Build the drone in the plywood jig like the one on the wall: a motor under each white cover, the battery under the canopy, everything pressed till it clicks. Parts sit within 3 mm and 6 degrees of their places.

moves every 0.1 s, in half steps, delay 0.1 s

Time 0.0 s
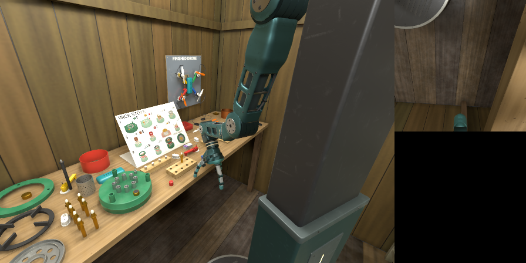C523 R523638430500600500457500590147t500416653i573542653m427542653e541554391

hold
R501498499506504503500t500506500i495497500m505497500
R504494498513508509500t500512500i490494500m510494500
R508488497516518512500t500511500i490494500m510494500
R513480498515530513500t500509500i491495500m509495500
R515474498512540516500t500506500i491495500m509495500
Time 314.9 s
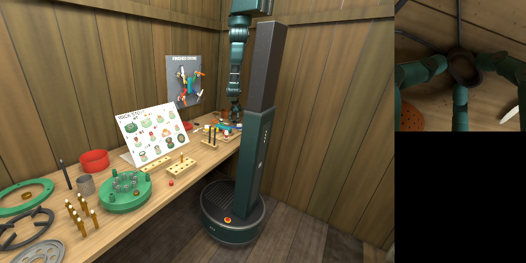C523 R590639632500600500424500435033t500476652i524514652m479512652e565558560

hold
R497480499
R495458498
R484440490500502500500
R471430480
R450424468498504501500
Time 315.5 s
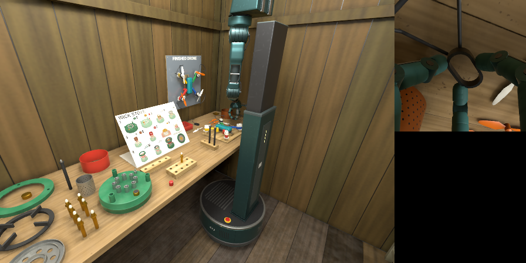C523 R587627630500600501423501436033t500476652i524514652m480512652e564559554

R434424457498506501500
R421430448
R413440443498502501500
R408450438
R406458437498498501500
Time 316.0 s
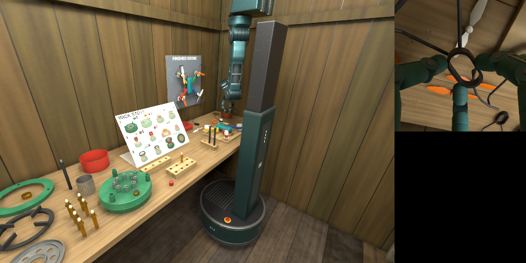C523 R565609616500600500422501438033t500476652i524514652m480512652e563559540

R403468436498492501500
R400476435498488501500
R400486435499486503500i490495496m507498497
R403496436499484503500m507498497
R415510444498482501500m507498497
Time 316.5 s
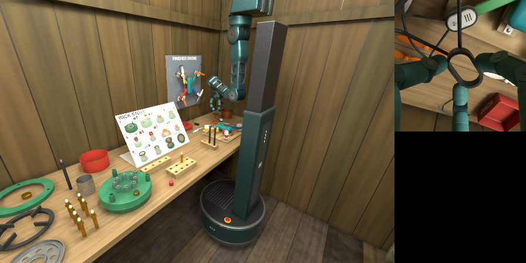C523 R538603598500600501429501430033t500476652i524514652m480512652e568559537

R431522454498484501500i491495497m507498498
R451534470498490501500m507498498
R470538483499494503500m507498498
R486524493i490495496m507498497
R497508497m507498497
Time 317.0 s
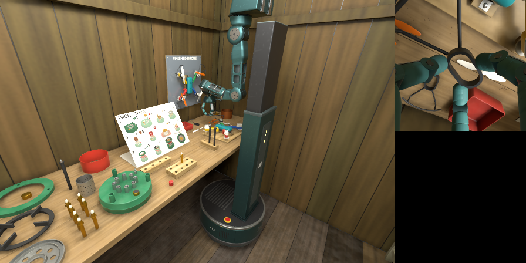C523 R527610591500600500435500424033t500476652i524514652m480512652e569559539

Rm507498497
Ri491495496m507498498
Rm507498498 B499500499
Rm507499498 B492500497
Rm507498498 B479500494
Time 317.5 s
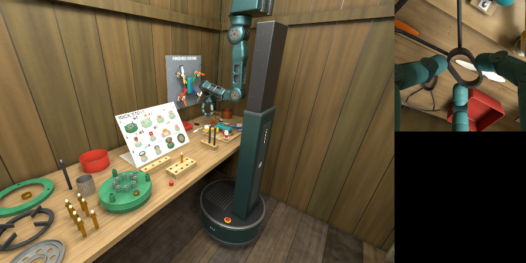C523 R528610590500600500435500424033t500476652i523514652m479512652e570559538

Rm507498498 B464500489
Rm507498498 B452501485
Rm507499498 B445501483
Rm507499498 B443501484
Rm507499498 B445501485
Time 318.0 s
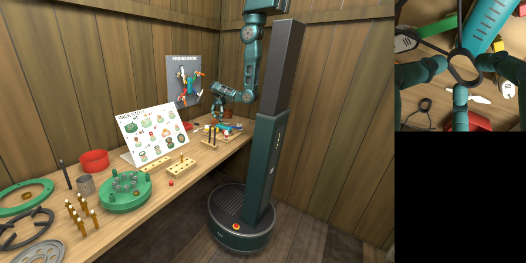C523 R551610575499600500431500427033t500476652i523514652m479512652e589559521

Rm507499498 B452501486
Rm507499498 B462500489
Rm507499498 B475500493
Rm508499498 B490500496
Rm508499498 B499500492
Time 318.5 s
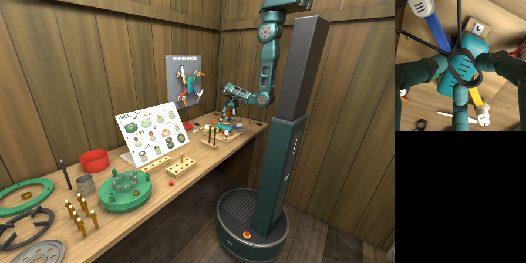C523 R566610563499600501429500430033t500476652i523514652m479512652e602559508

Rm507499497 B502500482
R496502505499500498500m507499497 B501500469
Rm507499497 B500500457
Rm507499498 B499500446
R505498497m507499498 B499500438
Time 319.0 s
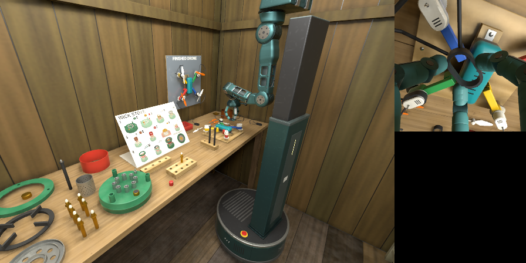C523 R574610570500600500420500440033t500476652i523514652m479512652e603559510

Rm507499498 B500500432
Rm507499498 B500500427
Rt500504499m507499498 B500500425
Rm507499498 B500500425
Rm507499498 B500500427
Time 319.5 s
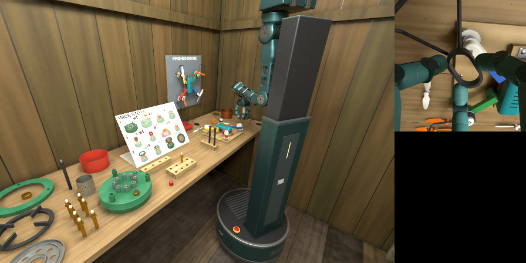C523 R594610577500600500407500464033t500476652i523514652m479512652e606559511

Rm507499498 B500500431
Rm507499498 B500500438
Ri490496497m507499498 B500500447
Ri490496497m507499498 B500500457
Ri490496496m507499497 B500500469
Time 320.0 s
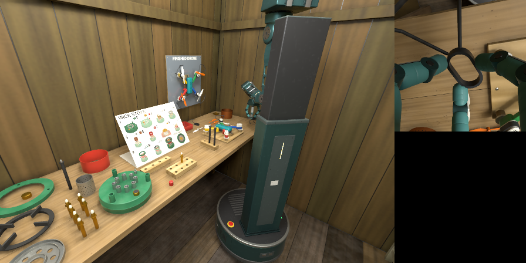C523 R612610578500600500401500486033t500476652i523514652m479512652e609559511

Ri490495496m507499498 B500500481
Ri490495496m507500498
R498500499i490496496m507500498
Ri490496496m507500498
Ri490496496m507500498
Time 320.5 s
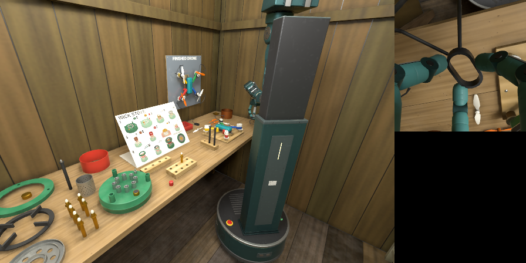C523 R614610578500600500401500489033t500476652i523513652m479512652e609559511

Ri491496497m507500498
Ri491496497m507500498
Ri490496496m507500498
Ri490496496m507500498
Ri490496496m507500498
Ri490496496m507500498
R494500500500498500500i490496496m507500498
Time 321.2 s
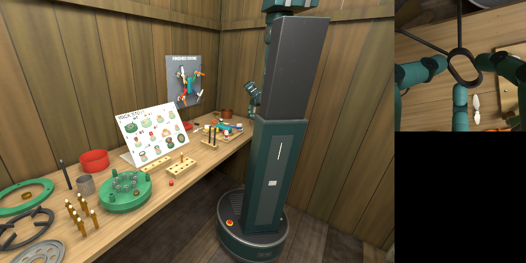C523 R614610578500600500401500489033t500476652i523513652m479512652e609559511

R476502495500488500500i490496497m507500498
R454504490500476500500i490496497m507500498
R432506487500466500500i490496497m507500498
R418506484500458500500i490496496m507500498
R412508482499454502500i490496496m507500498
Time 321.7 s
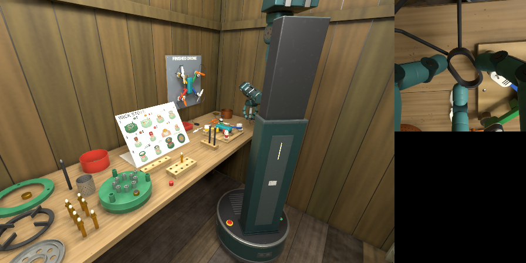C523 R600611575501600500407501464033t500476652i523514652m479512652e612559510

R416510483499456502500i490496496m507500498
R434518486499466502500i490496496m507499498
R456522491499478502500i490496496m507499498
R478514495499488502500i490496496m507499498
R494504500i490496496m507499498
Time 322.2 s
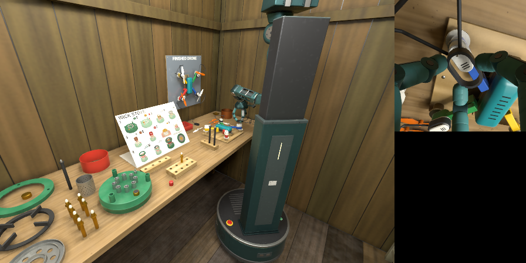C523 R585615572501600500420500440033t500476652i523513652m479512652e614559512

Ri490496496m507499498
Ri490496496m507499498
R502502501500502500500i490496496m507499498
R504512506498504499500i490496496m507499498
R506522511496506498500i490496497m507499498
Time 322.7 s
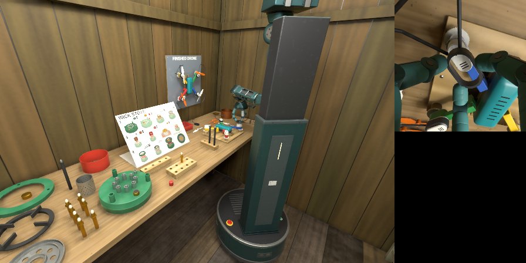C523 R585617572500600499419500441033t500476652i523513652m479512652e614559512

R503520508496504498500i490496497m507499498
R501514503i490496497m507499498
R501514498i490496496m507499498
R501514498i490496496m507499498
Ri490496496m507499498
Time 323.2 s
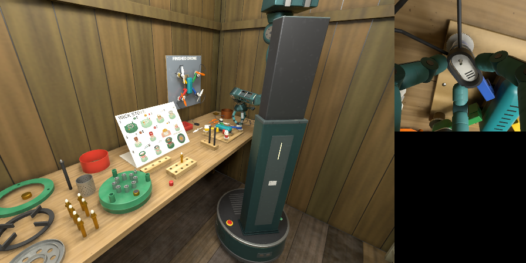C523 R586621573501600498418500443033t500476652i523513652m479512652e612559513

Ri490496496m507499498
Ri490496496m507499498
Ri490496496m507499498
R500502500i490496496m507499498
R500508500i490496496m507499498
R500512500i490496496m507499498
R500512500i490496497m507499498
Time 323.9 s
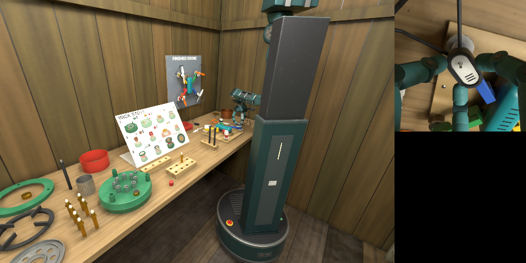C523 R586623573501600498418500443033t500476652i523513652m479512652e612559514

Ri490496497m507499498
R500502500i490496496m507499498
Ri489496496m507499498
Ri490496496m507499498
Ri490496496m507499498
Rt500503499i493497498m505500499
Rt500501500i498499500m501500500
Rt500499500i501500500m499500500
Rt500498500i501501500m499501500
Rt500498500i501501500m498501500
Rt500497500i502501500m498501500
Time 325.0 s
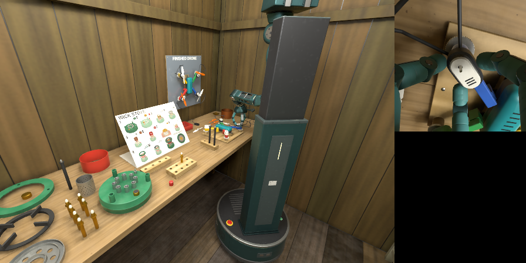C523 R586624573501600498418500443038t500473652i525515653m477513652e612559514

Rt500496500i503502500m496502500
Rm496502500
Rt500498500i500500499
Rt500499500i499500500
R500494500t500499500
R500474500
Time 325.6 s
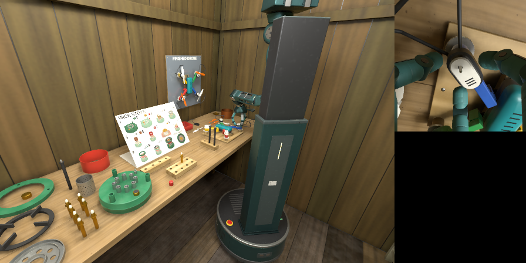C523 R586624573501600498418500443045t500470652i527516652m474515652e612559514

R498460499
R492474493502500501500
R488494487506500502500
R493502491
hold
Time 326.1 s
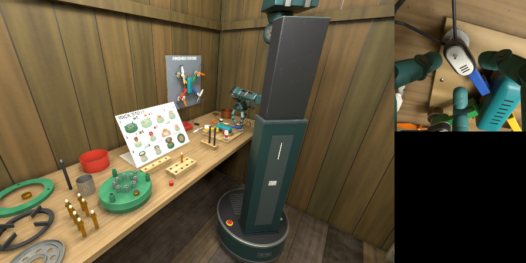C523 R584618571500600500418500443045t500469652i527516653m473515652e614559512

hold
Rt500503500i497498500m503498500
Rt500505500i495497500m504498500
Rm504498500
Rt500505500i495497500m504497500
Rt500505500i495497500m504498500
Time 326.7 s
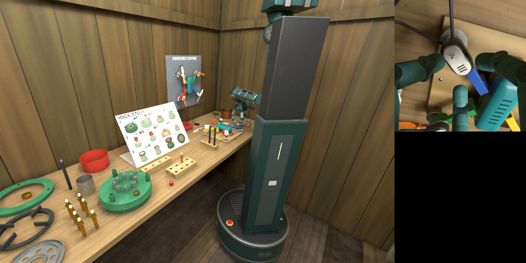C523 R584618571500600500418500443036t500474652i523513653m477513652e614559512

Rt500505500i495497500m504497500
Rt500505500i495497500m504497500
Rt500505500i495497500m504497500
Rt500505500i495497500m504497500
Rt500505500i495497500m505497500
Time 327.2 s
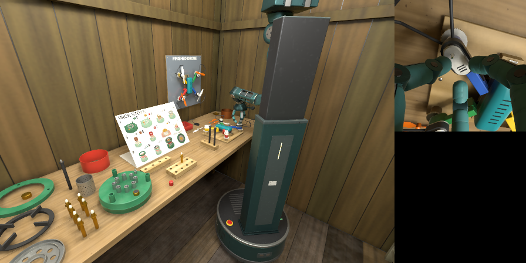C523 R584618571500600500418500443020t500482652i515509653m483510653e614559512

Rt500505500i495497500m505497500
Rt500505500i495497500m505497500
Rt500505500i495497499m505497500
Rt500505500i494497499m505497500
Rt500505500i495497500m505497500
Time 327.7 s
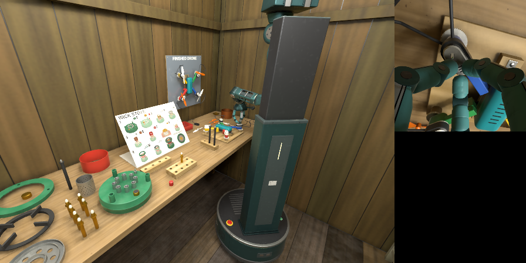C523 R584618571500600500418500443004t500489652i508505653m490506653e614559512

Rt500505500i496498500m505497500
R500502500t500503499i496498498m504498498
R500506500t500505497i493496496m507496496
R498512499t500506497m507496496
R498518499
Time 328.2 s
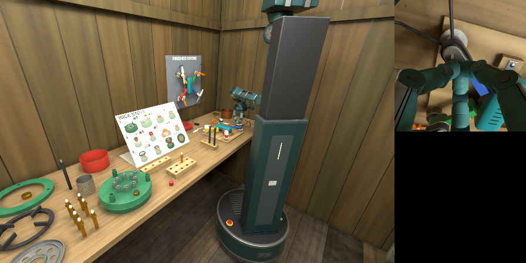C523 R584619571500600500418500443000t500492653i506504653m493504653e614559512

R500522500
R500530500t500507497i492495496m508495496
R500534500t500510495i488493493m512493493
R500534500i487492492m513492492
hold
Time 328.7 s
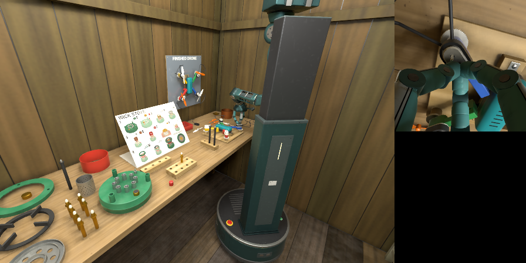C523 R584620571500600502418501443000t500493652i506503652m493504653e614559513

hold
R500514500i487493493m512493493
R500498500t500506497i491495495m509495495
R500494500t500497499i502501499m499501499
Rt500486500i512507500m489507500
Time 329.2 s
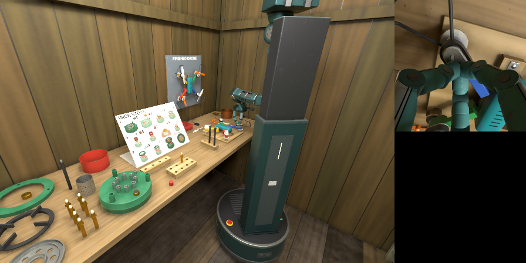C523 R584620572500600500418500443000t500492653i506504653m493504653e614559513

Rt500482500i516509500m484509500
hold
hold
hold
hold
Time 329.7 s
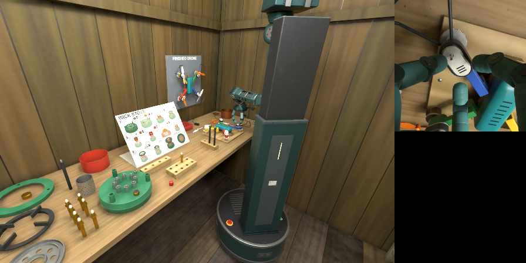C523 R584619571500600500418500443034t500474652i522513653m478513653e614559512

R500502500
R507506505
R513512510500498500500
R510512508
R503510503
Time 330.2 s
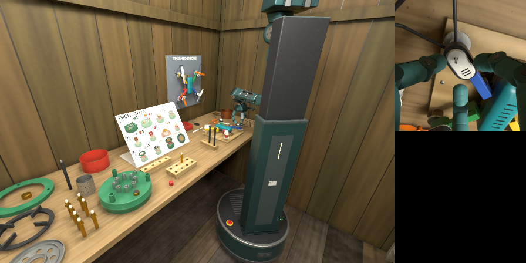C523 R586621573500600500419500442035t500474652i522513653m477513653e614559512

hold
hold
Rt500503500i497498500m503498500
Rt500505500i495497500m505497500
Rt500505500
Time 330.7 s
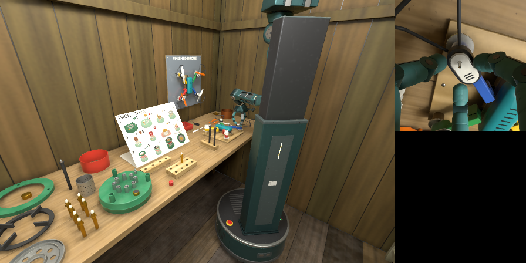C523 R586622573500600500419500442031t500476652i521512653m479512653e614559512

Rt500501499i497498498m503498498
Rt500501498i495497497m504498497
Rt500501498
Rt500501500i498499499m502499499
R502502501i498499499
R502504501t500499500
R500514500t500499500
R500522500
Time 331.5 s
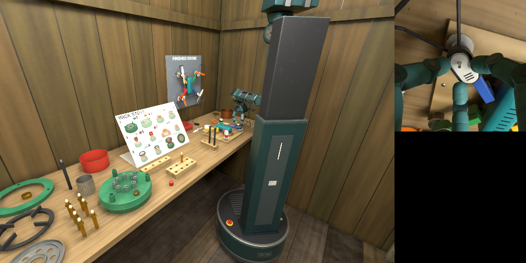C523 R586622573500600500419500442027t500479651i519511651m481511652e614559512

R500528500
R502534501
R502534501t500501500i496498501m503498499
hold
hold
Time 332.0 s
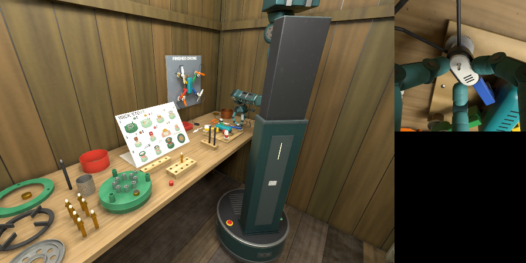C523 R586623573500600500419500442027t500479651i520511649m481511651e613559513

R502534501m504498500
R502536501
hold
hold
R502518501
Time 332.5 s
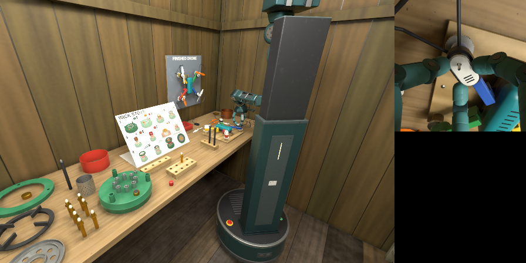C523 R586623573500600500419500442027t500479651i520512648m481511651e613559513

R502504501
R502502501t500498501i499499502m501500500
R502502501t500494501i504502502m496502500
R503494499t500491502i507504502m492505501
R501486498t500492501i508505502
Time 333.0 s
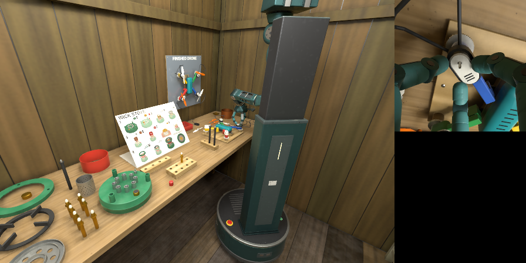C523 R586622573500600500419500442035t500473652i522513652m478513652e614559512

R500478500
R499476502i502501500
R500486500
hold
hold
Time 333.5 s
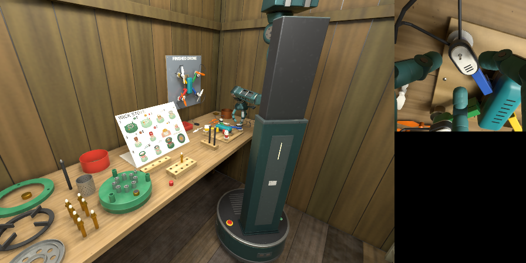C523 R586617573500600500419500442045t500469653i527516652m473515653e614559512

R509484506500504500500t500498500i502501500m498501500
R520468515500512500500
R537472530500524500500
R557484547500534500500
R575494561500542500500
R586498570500546500500
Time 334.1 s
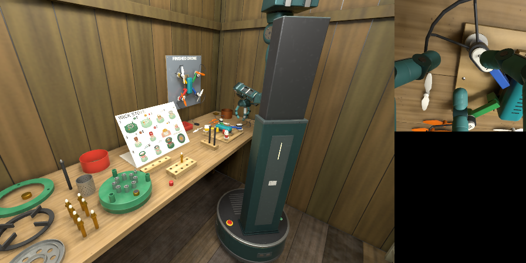C523 R596612581499600500408499460049t500467653i529517653m471516653e609559516

R593500574501544498500
R595502575501542498500
R596508576501538498500
R595514575499534497500
R590526571499530497500
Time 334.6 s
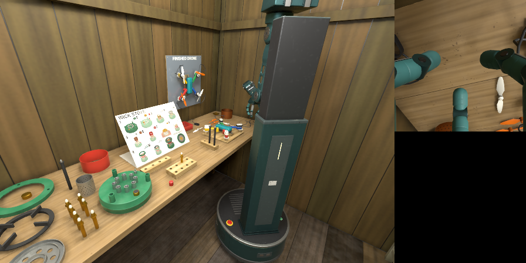C523 R621613601499600500400499498049t500467653i529517653m471516653e607557538

R583540566501524498500
R569550554503518499500
R552554543501514498500
R532550528501508498500
R516542515503504499500
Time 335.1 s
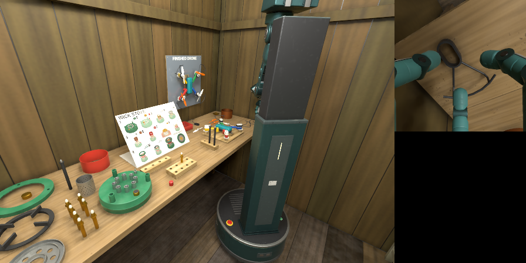C523 R641625616499600499402500517049t500467653i529517653m471516653e614551557

R507526505
hold
hold
R498500499
hold
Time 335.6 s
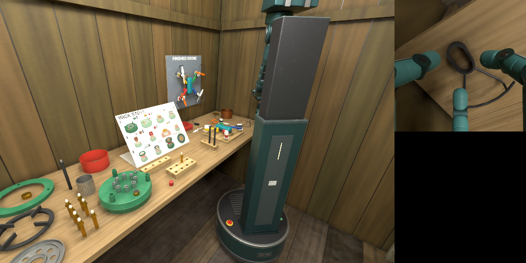C523 R642629617500600500402500518049t500467653i529517653m471516653e614550559

hold
R500514504
R501526509498498499500
R502534512
R501538509
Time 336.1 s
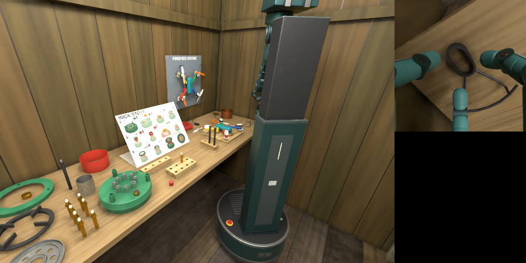C523 R642633618500600499402500518049t500467653i529517653m471516653e615547564

R500532504
R500520500
R499510497
hold
hold
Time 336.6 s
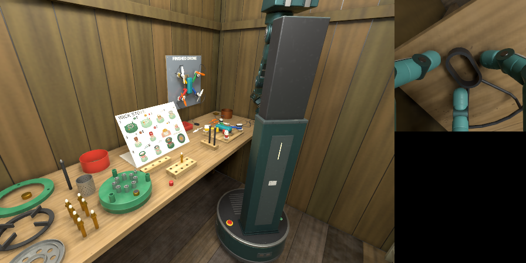C523 R642639619500600500402500517049t500467653i529517652m472516652e616543569

R500504500500500500500t500503500i498499500m502499500
Rt500505500i496498500m504498500
Rt500505500
R499502497t500505500i496498500m504498500
Rt500505500i496498500m504498500
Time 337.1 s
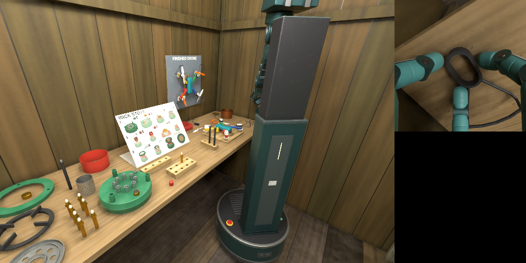C523 R642639619500600500402500517040t500472653i525515652m475514652e616543569

Rt500505500i496498500m504498500
Rt500505500i496498500m504498500
Rt500502499i499499499m501499499
Rt500504498i494497498m505497498
Rt500507497i491495496m508495496
hold
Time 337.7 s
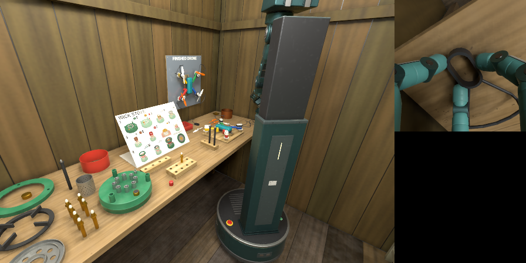C523 R642639619500600500402500517034t500476652i524514652m479512652e616543569

Ri492495497m507496497
R500502500
hold
hold
R500490500
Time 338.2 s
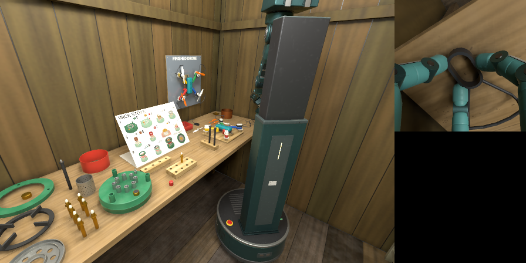C523 R642639619500600500402500517033t500476652i524514652m479512651e616543569

R496474500500498500500
R483458500500494500500
R466446499500488500500
R438440499500476500500
R413438495500466500500t500505498i491495497m506498498
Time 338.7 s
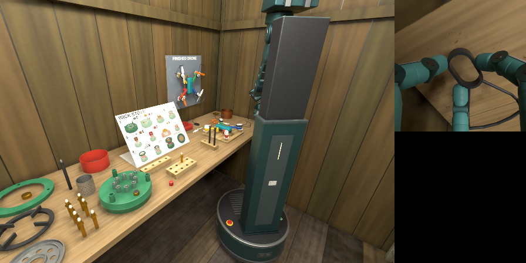C523 R634627619500600500400500507033t500476652i524514652m479512651e611551557

R397444488500460500500m507498498
R388454483499456502500m507498498
R387462476497452501500m507498498
R388468467499450502500m507498498
R388476457499448502500m507498497
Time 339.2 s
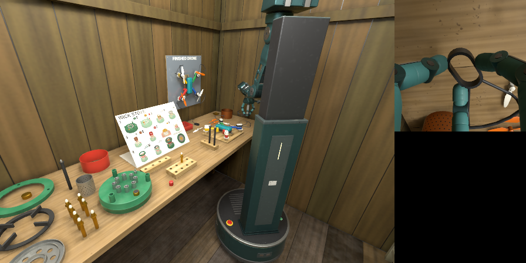C523 R605615613501600500406500466033t500476652i524514652m479512652e602556543

R391482449499448502500m507498497
R394490442499446502500m507498497
R398496433499444502500m507498498
R405498425499444502500m507499498
R412500419499444502500m507499498
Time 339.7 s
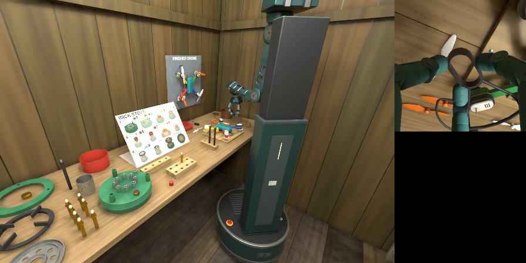C523 R576612596501600500435501424033t500476652i524514652m479512652e602559528

R420502411499442502500m507499498
R427502403499438502500m507499498
R437500399499438502500m507499498
R447500396497440501500m507499498
R459502395497438501500m507499498
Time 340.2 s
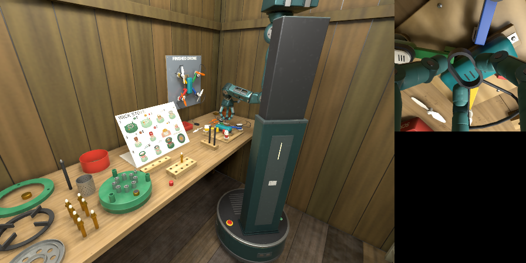C523 R558611570501600500487501401033t500476652i524514652m479512652e611559517

R469502397499438502500m507499498
R481502397497440501500m507499498
R490502403497442501500m507499498
R498502415497448501500m507499498
R504506431497456501500m507499498
